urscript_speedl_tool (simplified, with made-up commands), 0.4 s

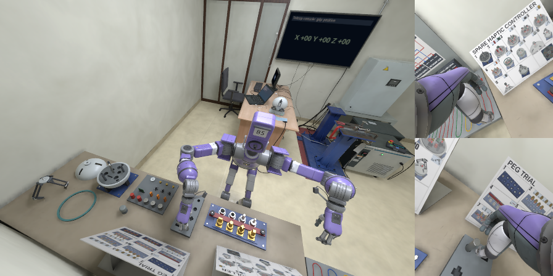R -67 885 342, 0 100 0, -31 0 -95, 35, tips 15 22 124, 24 72 125, 6 72 125, -10 40 66. L 568 757 266, 0 100 0, 31 0 95, 50, tips 15 -14 124, 24 -80 125, 6 -79 125, -10 -40 66. Base. Camera 1000, 3 63 78, 100 -6 0

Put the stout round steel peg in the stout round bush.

right: speedl(in_tool([-0.001, 0.000, 0.015, 0.00, 0.00, 0.00]), a=5)
right: rq_move(174)
right: set_thumb([0.002, 0.010, 0.000])
right: set_index([0.000, -0.005, 0.000])
right: set_middle([0.000, -0.005, 0.000])
right: set_ring([0.000, 0.000, -0.003])
left: speedl(in_tool([0.000, 0.000, 0.000, 0.00, 0.00, 0.00]), a=5)
left: rq_move(121)
left: set_thumb([0.000, 0.000, 0.000])
left: set_index([0.000, 0.000, 0.000])
left: set_middle([0.000, 0.000, 0.000])
left: set_ring([0.000, 0.000, 0.000])
set_base([0.000, 0.000, 0.000])
